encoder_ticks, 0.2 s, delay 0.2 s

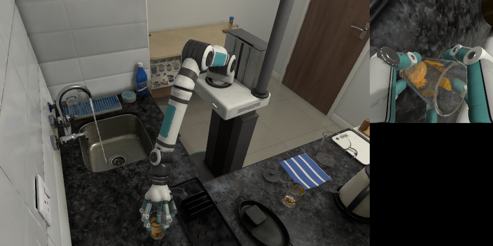R joints -33 56 91 114 20 -62, 632 462 902, 36 60 -71, 93 -30 22, 65, tips 0 -39 147, 41 -13 147, 25 35 147, -23 32 147, -51 -16 147. Torso joints 763. Base. Camera 797 886 1804, -39 -64 -66, -87 49 5
1675,2681,3080,3340,2273,1340,65,0,-39,147,41,-13,147,25,35,147,-23,32,147,-51,-16,147,763,0,0,2048

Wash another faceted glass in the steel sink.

1675,2681,3080,3341,2274,1339,42,0,-12,133,2,0,126,1,1,125,-1,1,126,-6,-2,128,763,0,0,2048
